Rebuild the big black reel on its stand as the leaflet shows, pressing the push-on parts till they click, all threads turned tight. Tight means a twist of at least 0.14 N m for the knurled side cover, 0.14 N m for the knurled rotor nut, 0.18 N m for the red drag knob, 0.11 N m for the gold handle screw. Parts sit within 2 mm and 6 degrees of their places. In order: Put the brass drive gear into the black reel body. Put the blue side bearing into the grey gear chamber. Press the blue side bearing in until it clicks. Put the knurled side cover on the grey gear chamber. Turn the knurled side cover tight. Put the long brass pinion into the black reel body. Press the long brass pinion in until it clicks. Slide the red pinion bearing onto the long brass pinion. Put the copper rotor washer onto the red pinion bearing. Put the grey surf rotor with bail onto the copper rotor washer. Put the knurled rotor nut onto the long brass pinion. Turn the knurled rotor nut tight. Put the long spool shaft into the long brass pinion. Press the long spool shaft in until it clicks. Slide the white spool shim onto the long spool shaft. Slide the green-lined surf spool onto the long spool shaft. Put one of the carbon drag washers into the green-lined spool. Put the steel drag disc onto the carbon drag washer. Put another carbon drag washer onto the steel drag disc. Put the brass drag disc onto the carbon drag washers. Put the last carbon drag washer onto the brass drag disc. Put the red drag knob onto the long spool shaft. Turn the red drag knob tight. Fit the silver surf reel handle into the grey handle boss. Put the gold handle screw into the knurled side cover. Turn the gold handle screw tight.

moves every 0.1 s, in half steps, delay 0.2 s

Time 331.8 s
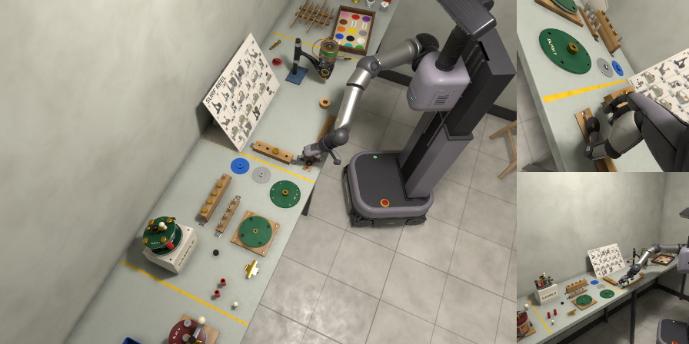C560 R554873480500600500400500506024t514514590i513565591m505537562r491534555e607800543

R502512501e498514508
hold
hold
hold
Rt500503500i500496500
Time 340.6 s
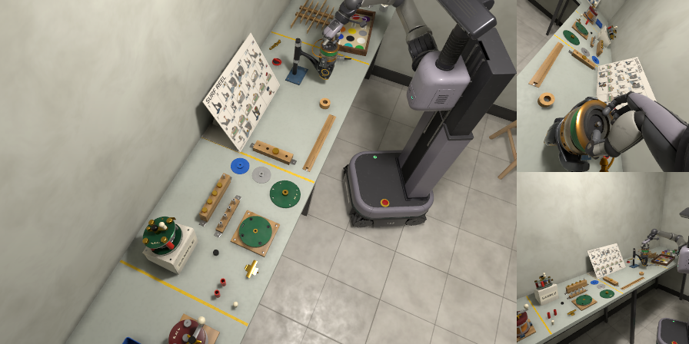C560 R576819592500600500418500443018t513518591i515559591m505538552r491537547e654797644

R499460497i499508502
R502450496t500496501m500500501r500500501
R501458498t501503500i500498500m500499504r500499504
R501474498t501505499i500496499m500498506r500497505
Ri500496499m500498506r500498506
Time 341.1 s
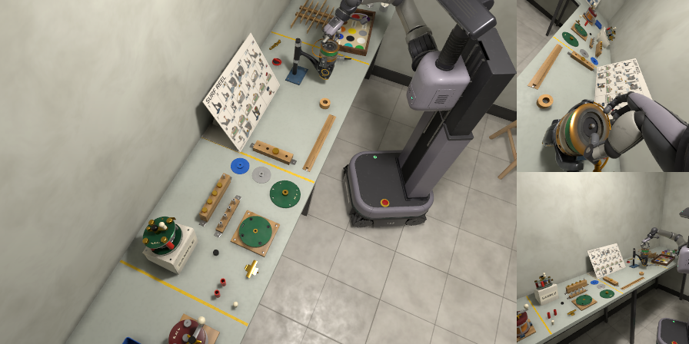C560 R576814591500600500418500443027t513512592i514566593m505538553r491537547e653795643

Rm500500505
Rm500500504r500500503
hold
R501498498m500500502 B500499501
Rr500500501 B504495506
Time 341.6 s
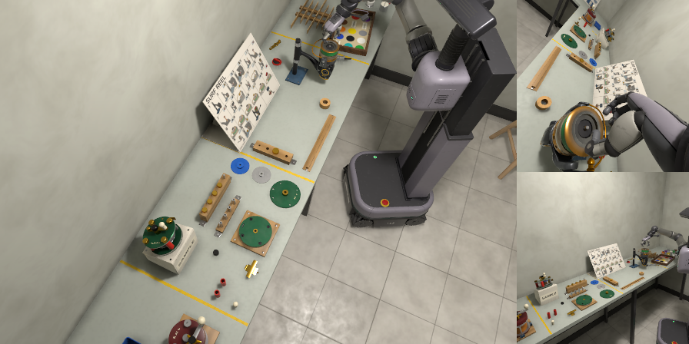C560 R576811592500600500418500443019t513517591i514562592m505536561r492534554e653794643

B510489513
B512487515
B508491510
hold
hold
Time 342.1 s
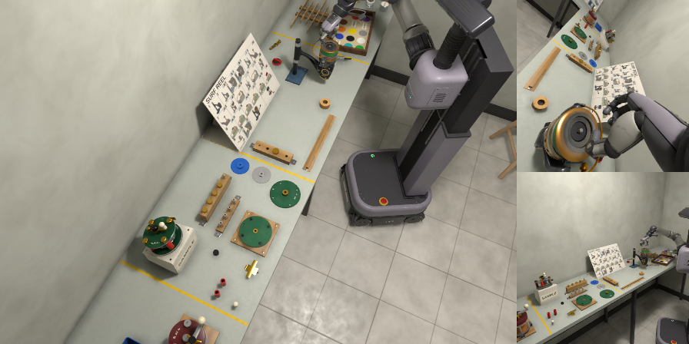C560 R572811592500600500419500441019t513518591i514562592m505536562r492534555e647794645

hold
hold
hold
R498500499
hold
